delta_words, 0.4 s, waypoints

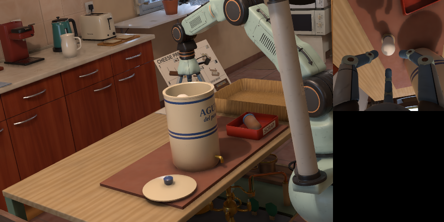R 21 613 1951, 0 100 0, 1 0 -100, 54, tips 0 -35 146, 31 18 146, -30 17 147. Base. Camera 814, -4 32 95, 99 13 0

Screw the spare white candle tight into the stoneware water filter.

R left 5 down 64 open 1t500500500i500500500m499500500 B500500500
